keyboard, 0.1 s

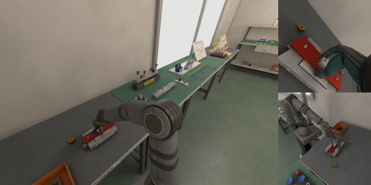R -244 574 418, 2 100 2, -70 0 71, 54, tips 13 6 104, 18 72 105, 4 74 105. Base. Camera 626, 0 58 82, 100 0 0

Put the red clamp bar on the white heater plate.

> r6 z6 index 0 1 0
